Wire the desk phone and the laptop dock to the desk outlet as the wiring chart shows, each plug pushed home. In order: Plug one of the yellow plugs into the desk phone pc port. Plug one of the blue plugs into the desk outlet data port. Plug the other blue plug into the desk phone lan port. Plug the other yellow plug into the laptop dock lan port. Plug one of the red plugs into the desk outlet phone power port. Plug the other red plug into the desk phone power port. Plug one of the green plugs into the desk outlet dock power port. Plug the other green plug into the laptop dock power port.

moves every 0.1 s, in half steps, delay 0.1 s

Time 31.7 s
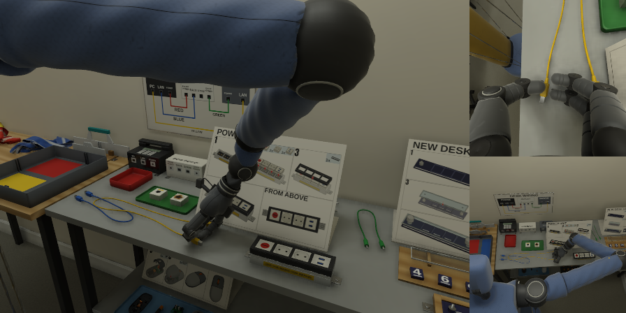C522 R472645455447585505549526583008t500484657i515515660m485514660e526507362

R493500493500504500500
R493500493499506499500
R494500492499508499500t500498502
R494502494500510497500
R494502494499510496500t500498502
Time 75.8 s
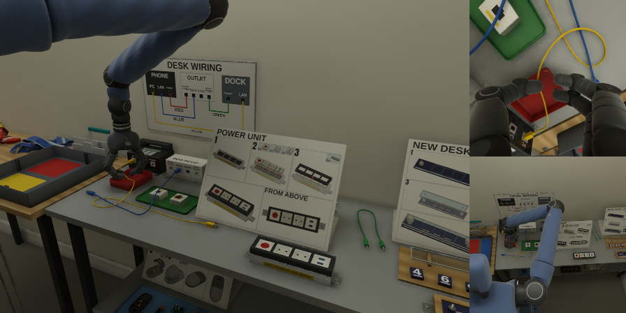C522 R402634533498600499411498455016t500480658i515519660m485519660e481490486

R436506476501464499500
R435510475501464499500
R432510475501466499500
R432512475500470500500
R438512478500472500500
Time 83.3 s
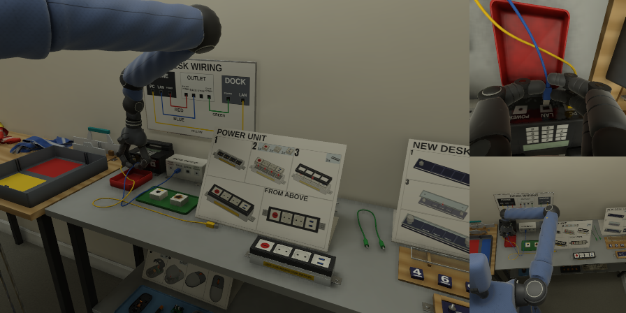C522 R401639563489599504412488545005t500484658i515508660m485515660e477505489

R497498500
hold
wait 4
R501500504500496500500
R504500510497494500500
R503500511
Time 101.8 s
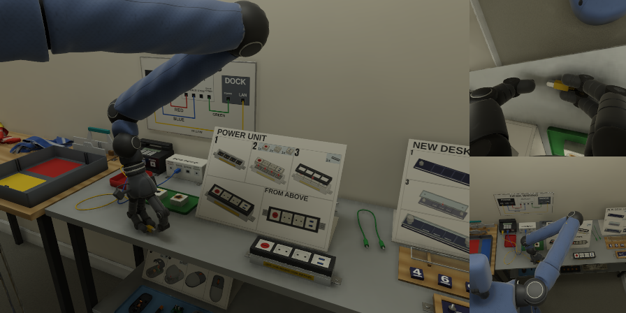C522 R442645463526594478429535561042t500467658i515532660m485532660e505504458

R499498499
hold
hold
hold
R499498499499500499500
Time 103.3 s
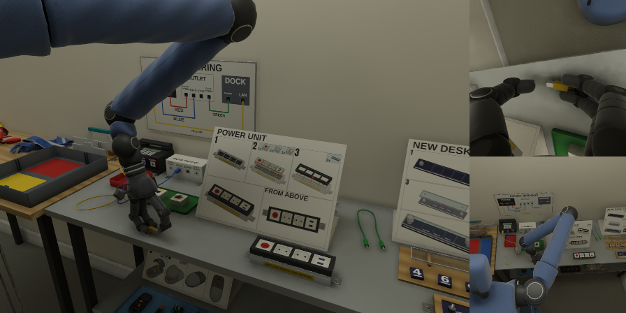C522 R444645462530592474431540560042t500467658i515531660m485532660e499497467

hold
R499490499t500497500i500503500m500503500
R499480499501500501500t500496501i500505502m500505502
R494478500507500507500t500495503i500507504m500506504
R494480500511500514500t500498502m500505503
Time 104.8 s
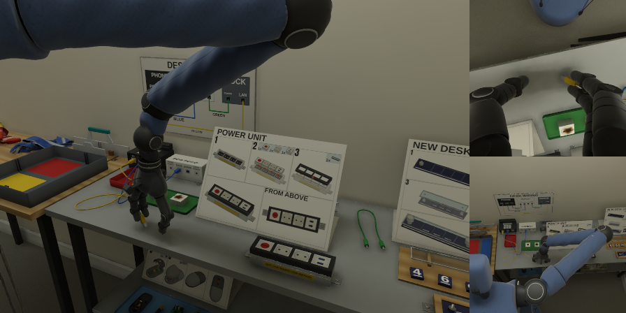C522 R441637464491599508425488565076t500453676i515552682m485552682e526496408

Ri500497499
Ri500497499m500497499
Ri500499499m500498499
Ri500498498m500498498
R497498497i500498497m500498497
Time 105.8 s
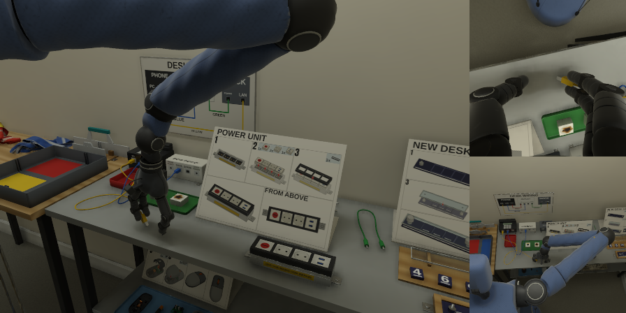C522 R441638465489599509425486565071t500452676i515546678m485546678e526496404

Ri500501499
Ri500501500m500501500
R496500499503500503500
R494506500507500507500
R499510499509500508500e508530432
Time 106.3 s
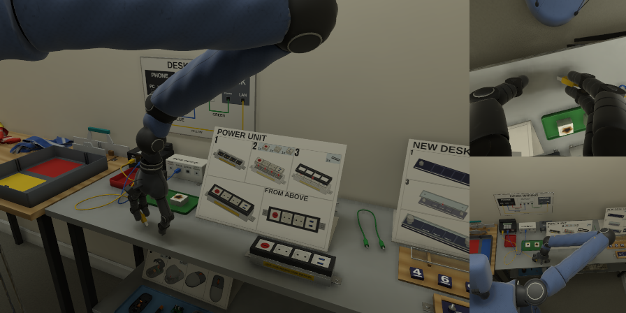C522 R440638465488599510425484564072t500452676i515546677m485546678e526497403

R503508497507500507500e506534431
R503504497e505530443
R504502496503500503500e501520456
R504502493i500501501e502514460
R506500491e501516462
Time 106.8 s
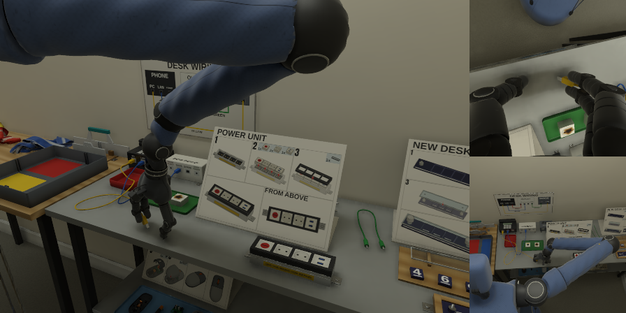C522 R442641464483598514426478564072t500452676i515547677m485547678e528503390

R506498491i500500501m500500501e500510469
R506500491e500506475
R506498491
R507498490
R507498490i500498500
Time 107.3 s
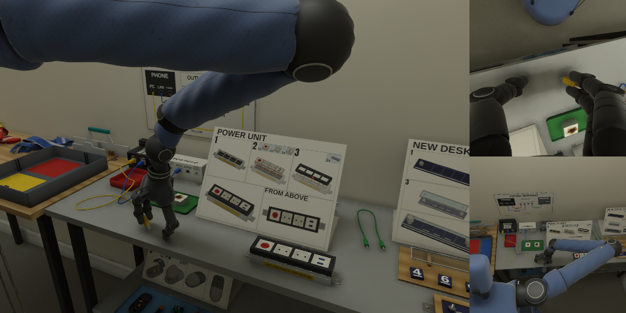C522 R444640462483597515426477564073t500452676i515548679m485548678e528505383

R506496491499500499500m500499500
R503492494499500496500
R500488497496500493500i500498499m500498499
R499486499
R497488500496500496500
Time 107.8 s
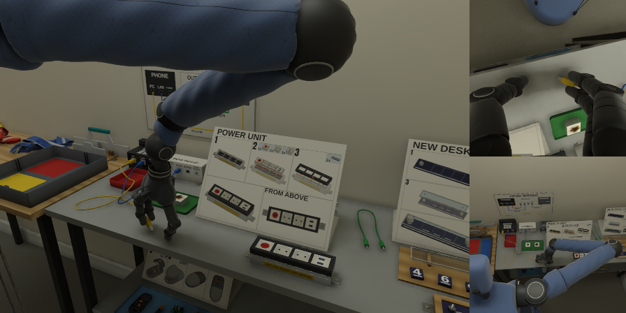C522 R445639460485598513425481564071t500452676i515546678m485546678e528505383

hold
hold
Rm500501500
Ri500501500m500501501
hold
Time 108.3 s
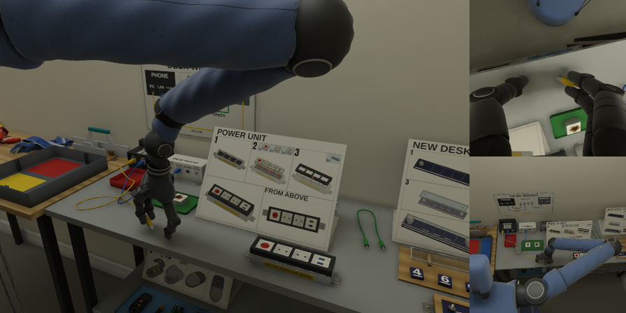C522 R445638460487598511425482564071t500452676i515545678m485545678e528504385

hold
Rm500501500
R496496501i500501500
R483490514497500494500
R469484529491500489500i500501501
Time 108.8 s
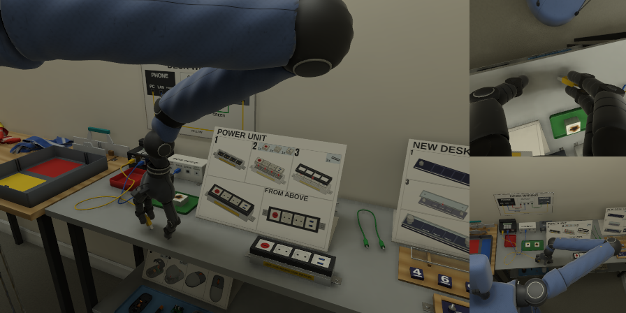C522 R445638461487599511425483564072t500452676i515546678m485547678e528504386

R462482539489500486500
R462482539489500486500
R466482531489500489500e474480618
R472484523491500492500
R482490513496500493500
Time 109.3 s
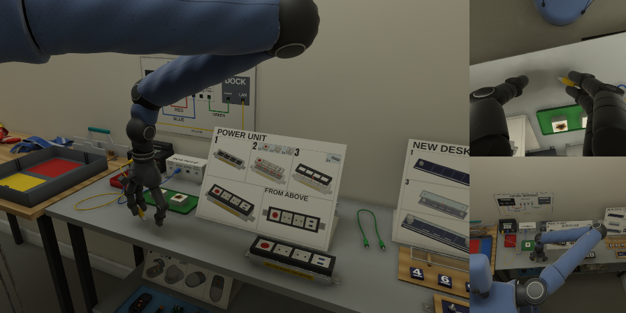C522 R436634470498600501424498565072t500452676i515547679m485547678e522499422

R490494504i500500499
R496496501499500499500m500499499
hold
Rm500499500
hold
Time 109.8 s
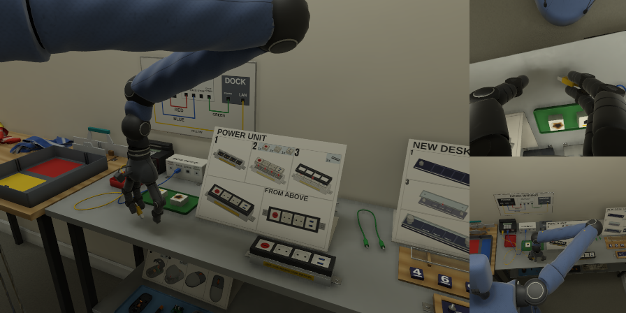C522 R435633471500600500424500565071t500452676i515547678m485546678e521499426

Rt500499500m500501500
Rt500493502i500506502m500507502
Rt500482504i500518503m500518503
Rt500466502i500534502m500534502
Rt500464499i500535499m500535499
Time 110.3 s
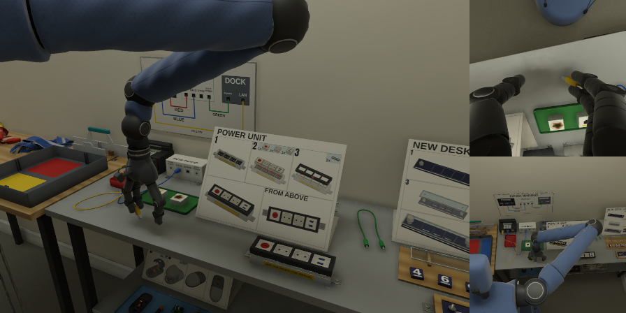C522 R435633471500600500424500565095t500440679i515558681m485558681e521499427

Rt500474497i500522498m500522498
Rt500488497i500512497m500513497
Ri500508498m500507498
Ri500507498m500507498
hold
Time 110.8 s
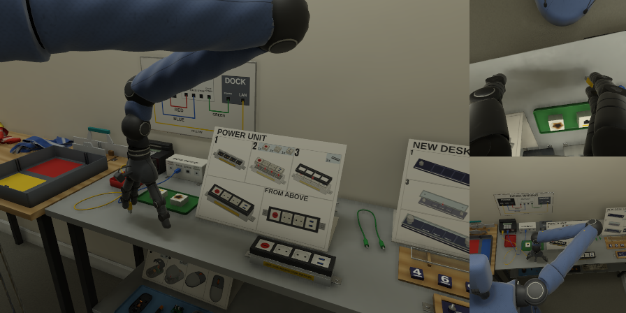C522 R435633471500600500424500565152t500409677i515591678m485590678e521499427

Ri500502499m500502499
hold
Rt500501501i500498501m500498501
R497498500499500499500t500506502i500493502m500493502
R497498500497500497500t500512504i500488504m500488504
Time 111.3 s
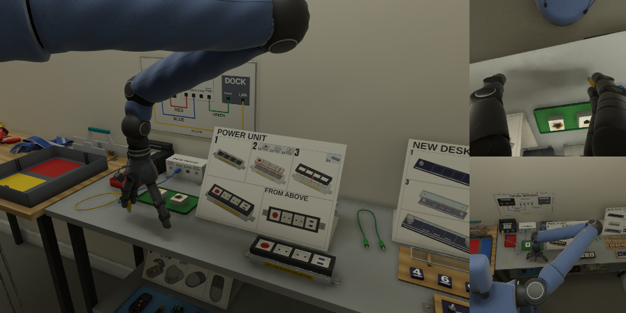C522 R435633471500600500424500565152t500408677i515592678m485592678e521499427

R496498501497500497500t500519505i500484505m500484505
R494498500499500496500t500517504i500486504m500487504
R496498499499500496500t500516503i500487503m500487503
R496498499497500497500t500507501i500494501m500494501
R497496500497500497500t500508500i500493500m500493500
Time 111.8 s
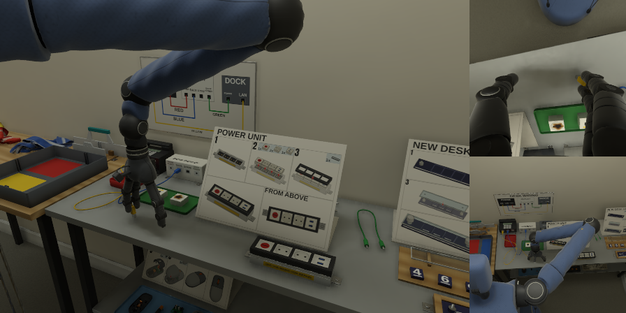C522 R435634471503600498424504565118t500432683i515572683m485572683e519499431

R497496500497500497500t500502499i500497499m500497499
R497498500497500497500t500507498i500494499m500493499
R497498500499500496500t500504497i500496498m500496498
R497498500497500494500t500509497i500492498m500492498
Rt500505498i500494498m500494498
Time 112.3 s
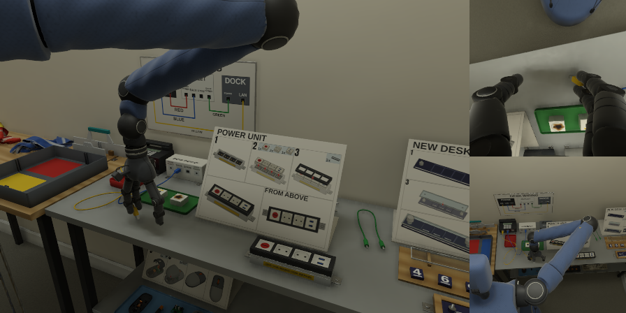C522 R435634471506600496424507565101t500441681i515564682m485564682e517498435

R494498500497500497500t500485496i500511496m500511496
R496498499497500497500t500484497i500513496m500513496
R497498500497500497500i500513496m500513496
R497498500497500497500t500499499i500504497m500504497
R497498500497500494500
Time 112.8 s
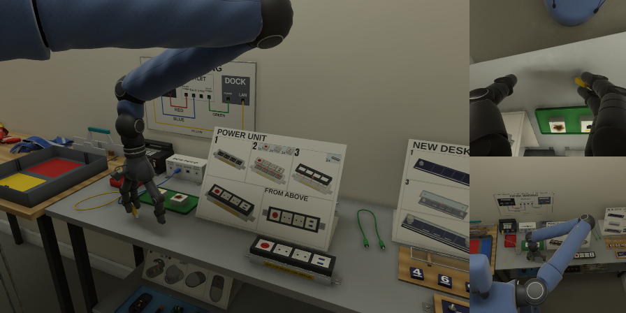C522 R435634471508599493425511565121t500429677i515572677m485572677e515498440

Rt500504500i500494501m500494501
R496498501497500497500t500506500
R496498499497500497500t500511500i500491502m500491502
R496498499497500497500t500518500i500487502m500488502
R497498500497500497500t500515500m500489502
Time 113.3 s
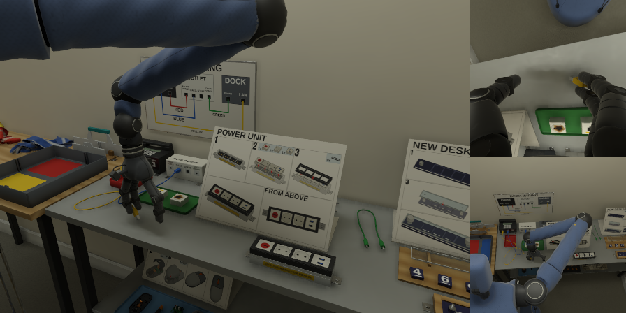C522 R435634471511599490425515565103t500439677i515565678m485565678e513498445

R497498500497500494500t500518499i500486501m500486501
Rt500510499i500490500m500490500
R494496500497500497500t500512498i500488499m500488499
R497496500497500497500i500487498m500487498
R497498500497500497500t500499500i500495499m500494499
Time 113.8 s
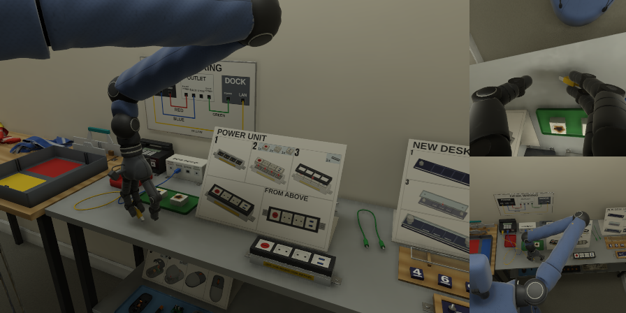C522 R435634472514598488426519564063t500461675i515547678m485547679e511498449

R497498500497500497500t500491501i500502500m500502500
R496498499496500496500t500485501i500509500m500509500
Rt500493501i500504500m500504500e489494517
R497498500499500496500t500495500i500504500m500504500e492486520
R497498500499500496500t500501500i500499500m500499500e487482524
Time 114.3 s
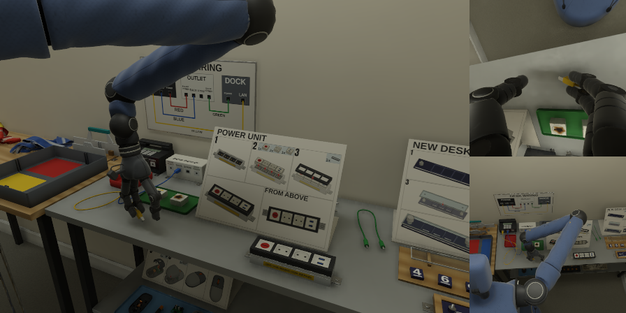C522 R435634472517597485426522564075t500451676i515548678m485548678e508497454

R496498501497500497500e487486518
R497498500497500497500t500504500i500495500m500495500e492496511
R499498499497500497500t500505500i500497500m500497500e497504509
R497496500497500497500t500511499i500492499m500492499
R496498501497500497500t500518497i500486498m500486498
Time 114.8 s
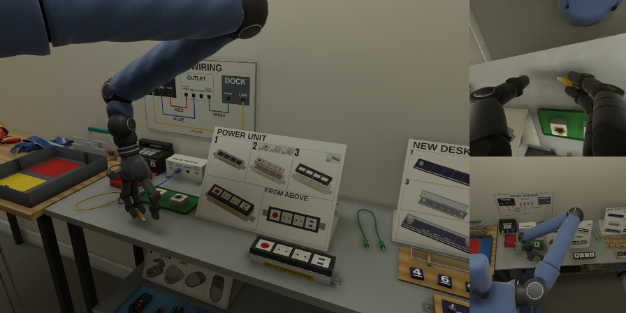C522 R435634472520597483427526563068t500455676i515545678m485545678e504494459

R496498501499500496500t500518497i500485498m500485498
R496498499499500496500t500517496i500485498m500485498e486494517
R496498499496500496500t500494503i500502502m500502502e483484523
hold
R497498500497500497500t500491504i500506503m500506503
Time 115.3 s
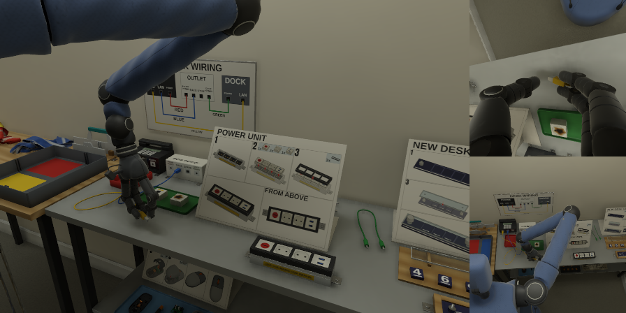C522 R434634472523595480428530562038t500471675i515531677m485531677e500493465

R497500497497500497500
R497498500499500496500t500501500m500499500
R496498501499500496500t500507498i500494498m500494498e485490519
R497498500496500496500t500513496i500489497m500489497e480484523
Rt500519494i500485496m500484496e487490516
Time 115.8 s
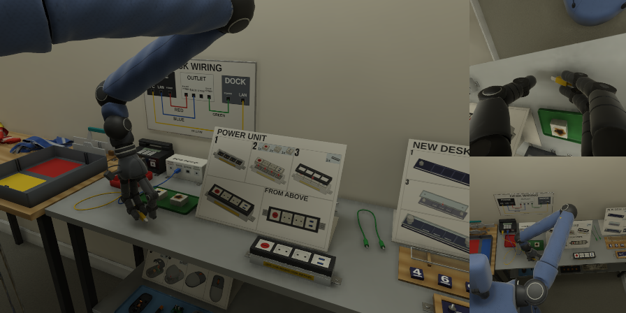C522 R434634472526594478429534561037t500471675i515530677m485530677e496490471

R496498499497500497500t500515496i500487497m500487497
R497498500499500496500t500514496i500487497m500487497
R497498500497500497500t500490505i500504503m500505503
R497496500499500499500i500509504m500509504
Ri500511505m500511505
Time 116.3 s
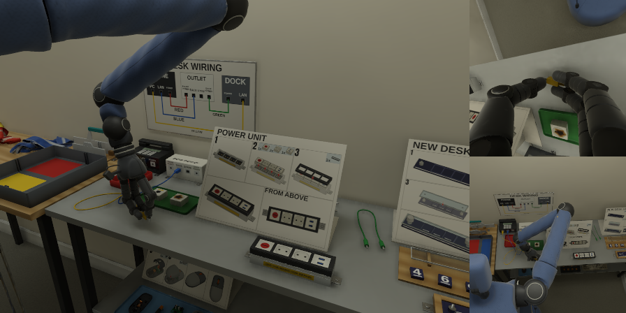C522 R434635472528593476430537561016t500482674i515520676m485520676e494490473

Ri500507502m500507502
Ri500504501m500504501
hold
hold
Rt500501500i500498500m500498500
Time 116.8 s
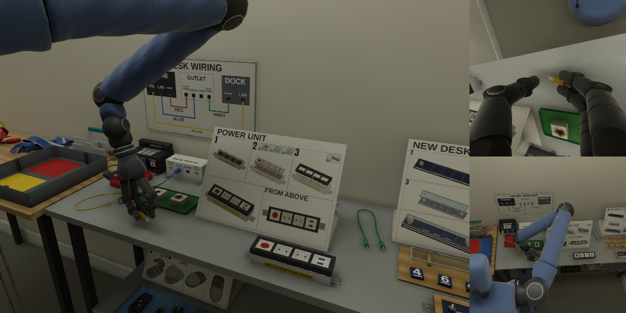C522 R434634472528593476430537561034t500473677i515529679m485529679e494490473

R496500499t500502499i500496498m500496498
Rt500505499i500493498m500493498
R499500499t500508497i500492497m500492497
R499500499t500505499i500495499m500495499
R499502499t500505499i500495499m500495499
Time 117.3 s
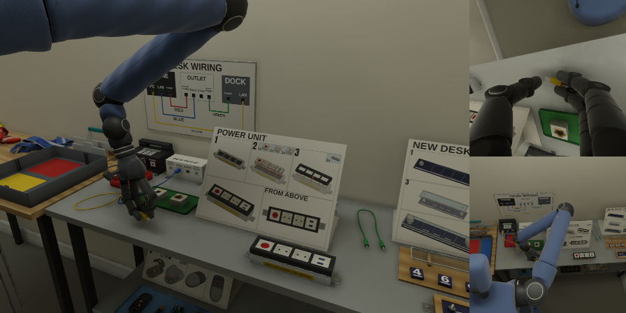C522 R434635472528593476430537561021t500479675i515522677m485522677e493491473

Rt500501500i500498500m500498500
R497500500t500503500i500497500m500497500
R497500500t500501500m500499500
R496502499t500503500i500497500m500497500
Rt500501500i500498500m500498500
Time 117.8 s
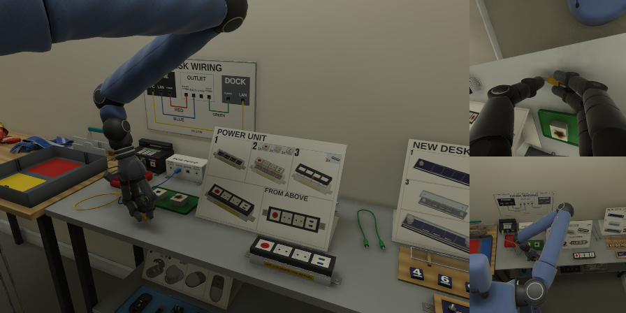C522 R434636472528593476430537561014t500482675i515518677m485519677e493491474

R499500499t500503499i500497499m500497499
R499500499t500503499i500497499m500497499
Rt500503499
Rt500502500i500498500m500498500
R497498500t500502500i500498500m500498500
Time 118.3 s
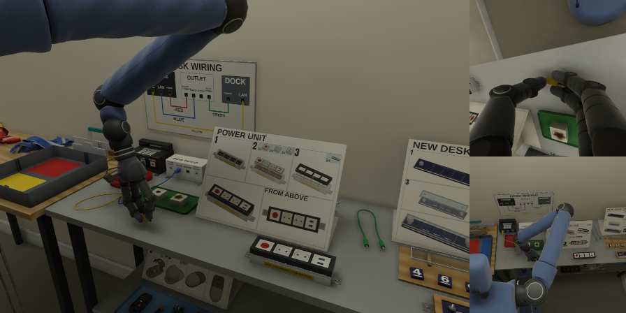C522 R434636472528593476430537561006t500486674i515515676m485515676e493492474

hold
Rt500502500i500498500m500498500
Ri500498500m500498500
Rt500502500i500498500
R497506500i500498500m500498500
R497514500t500502500i500498500m500498500
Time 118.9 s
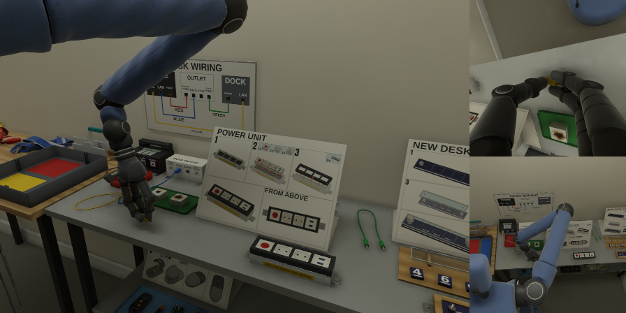C522 R434637472528593476430537561001t500489674i515512676m485513676e493492474

R499516499501500501500t500499501i500500501m500500501
R499516499503500503500t500499501
R497514497506500506500t500500501i500499500m500499500
R497508497509500508500t500501500i500498499
R500502497511500514500t500502499i500497499m500497499
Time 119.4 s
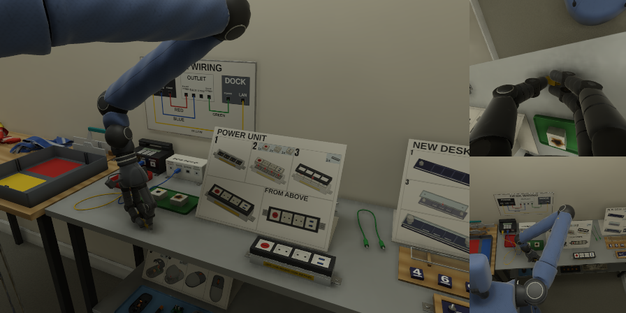C522 R434642472525594478429533562001t500489675i515512677m485512677e495496472

R500502497516500518500t500501500i500498500m500498500e560500419
R501502496519500521500t500502500
R500502497521500524500i500498499m500497499
R500504497523500528500t500504499i500497498
R500504497523500528500
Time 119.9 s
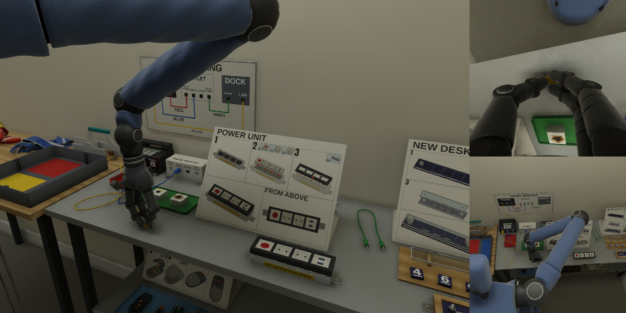C522 R435641472506600495424508565000t500489675i515510677m485510677e514496443

R500504497523500528500t500505499i500497499m500498499e565522340
R499504499523500525500i500498500
R499502499517500520500
R497502500513500513500m500499500e523530405
R496498501504500504500e511530449
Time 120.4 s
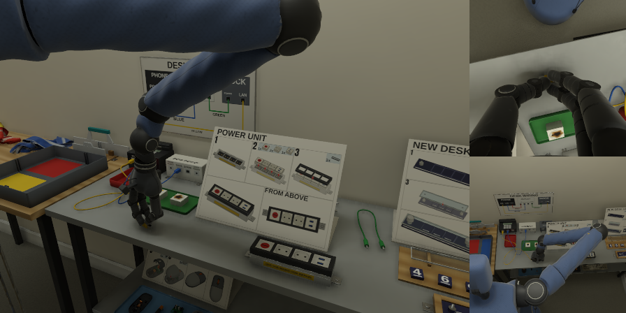C522 R435641472489599510425485564000t500494673i515508676m485509676e524499417

R494492500497500497500e504518490
R493484501493500493500
R496478501491500489500t500502500i500498500m500498500
Rt500499503i500499502m500499502
hold
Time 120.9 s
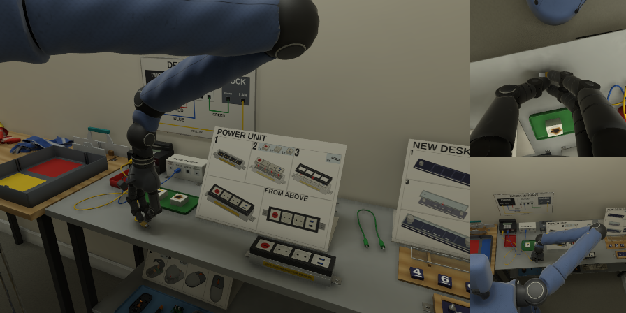C522 R435638472493600506424491565000t500494674i515508677m485508677e523501418

Rt500497502i500501501m500501501
Rt500503499i500497499m500497499
Rt500505498i500495498m500495498
Rt500508497i500493498m500494498
R497484500497500497500t500505497i500496498m500496498
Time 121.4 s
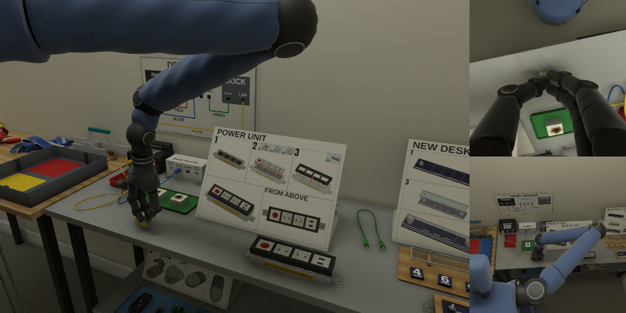C522 R435638472494600506424491565000t500494676i515507678m485507678e523500420

R497466500494500494500t500501500i500499500m500499500
R497456500493500490500t500499500
R497460500493500490500t500501500
R497472500493500493500t500501500m500499500
hold
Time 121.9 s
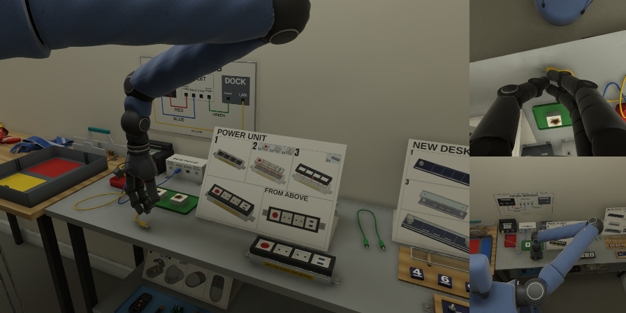C522 R435630472499600501424499565000t500493676i515507678m485507678e521495426

Ri500499500
R497498497t500500499
hold
hold
Rt500502499i500499499
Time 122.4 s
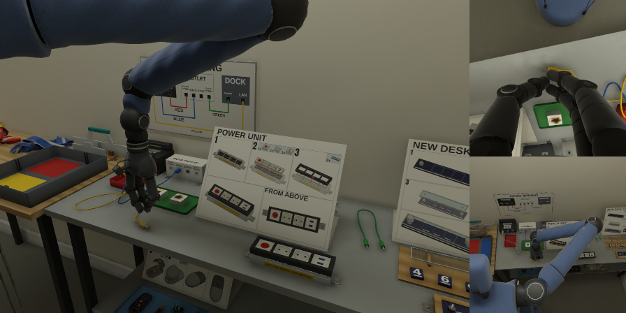C522 R435629472500600500424500565000t500492676i515506678m485507678e520493429

Ri500499499
Rt500495503i500506502m500506502
Rt500474509i500529508m500529508
Rt500443508i500558507m500558507
Rt500431501i500566501m500566501
Rt500443493i500548496m500548496
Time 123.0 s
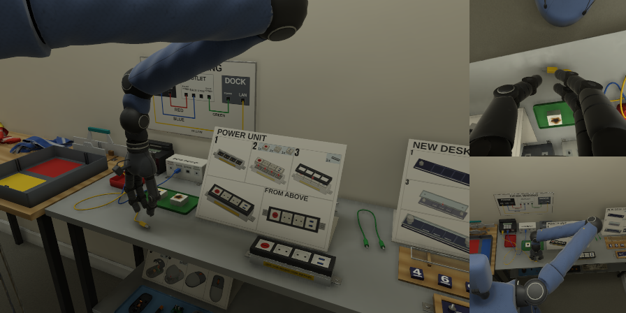C522 R435629472500600500424500565043t500467685i515533686m485533686e520493429

Rt500471493i500528494m500528494
Rt500484494i500518494m500518494
hold
Rt500497498i500505497m500505497
R506478503500504500500t500502500i500500499m500501499
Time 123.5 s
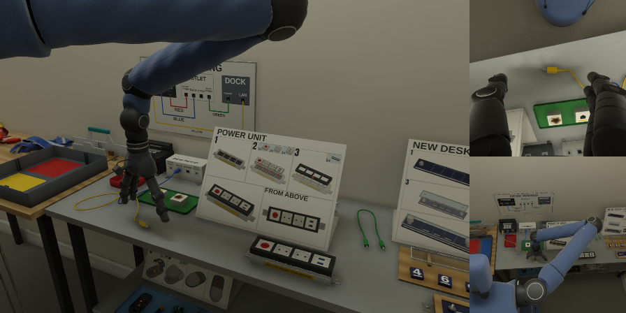C522 R435629472500600500424500565152t500409677i515588679m485588679e520493429

R518452507500508500500t500501500i500500499m500501500e511466463
R528428511500512500500t500502501i500498501m500499501e511448455
R534414511500514500500t500509503i500493502m500492502e511442446
R538406515500514500500t500504499i500496500m500496499
R540406517499514499500i500497499
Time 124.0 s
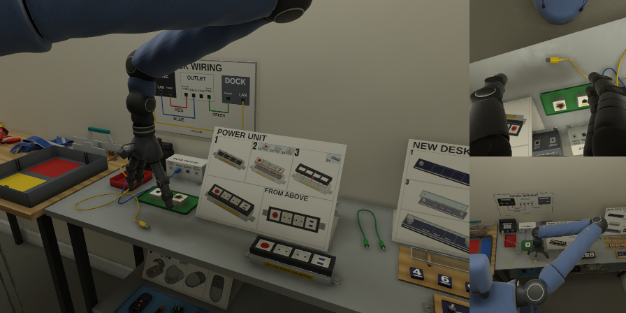C522 R441615474500600500430499571152t500412678i515586679m485587679e522483420

R540406517499516499500t500499498i500499499m500499499
R540406517499516499500t500502499i500497499m500496499e504454445
R538416515499516499500t500504500i500496500e504458448
R535426515499516499500t500504500i500496500m500496500e502470458
R531440514499516499500t500504500i500496500m500495500e504480465
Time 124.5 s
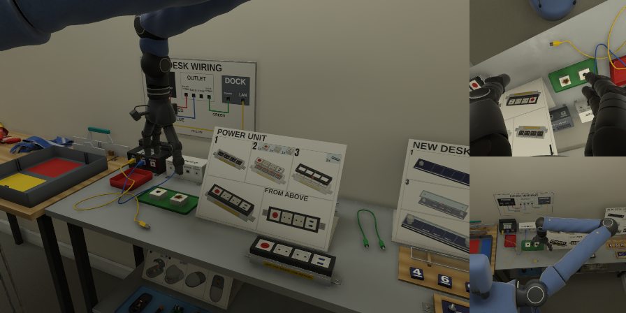C522 R453589479500600500442499581139t500418677i515579678m485580678e523469404

R530454512499516499500i500496500m500495500e503484472
R530462512499516499500t500503500i500496500m500495500e498480479
R528468511500514500500t500503500i500496500m500495500e494468477
R527474510500514500500t500503500i500496500m500495500e496472479
R526476511500516500500t500504500i500495500m500495500
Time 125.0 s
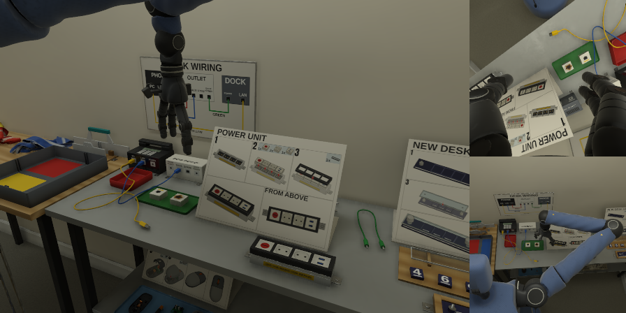C522 R461579482499600500453500588129t500422677i515574678m485574678e523463399

R526480511499516499500i500495500m500496500
R526486511500516497500t500505500i500495500m500495500
R524488510501514499500t500503500i500495500m500495500
R524488510500514500500t500505500i500495500m500495500
R523490508500516500500i500495500m500496500
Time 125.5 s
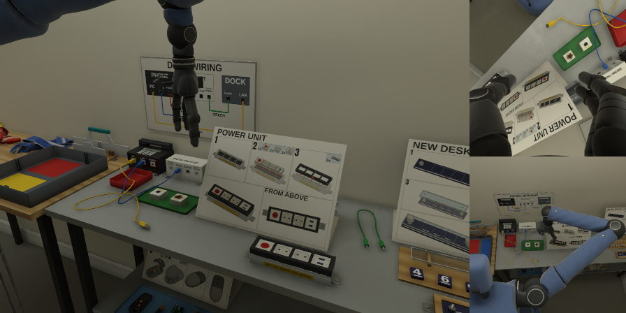C522 R469575485500600500466500594116t500428677i515567678m485566678e522461396

R523492508501516499500t500505500i500495500m500495500
R524494510501516499500t500502500i500499500m500498500
R523496511500514500500t500507500i500494500m500493500
R521496510500514500500t500503500i500495500m500495500
R524496510501516499500t500505500i500495500m500495500
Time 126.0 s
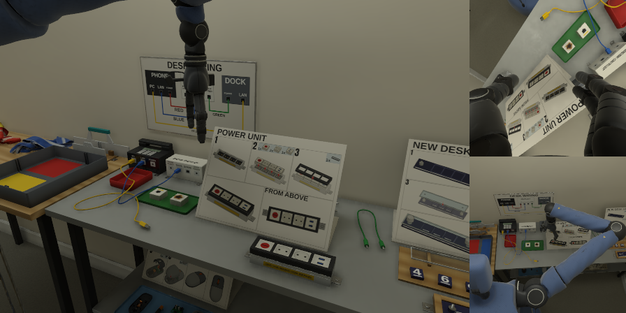C522 R476574488499600500480500598105t500434677i515561678m485561678e523462394

R524498510500516497500t500502500i500499500m500499500e501500496
R524498510499516499500t500507500i500494500m500494500e500500500
R523496511500514500500t500503500i500495500m500495500e501504496
R524496510500516500500t500505500i500495500m500495500
R526496508501516499500i500499500m500499500
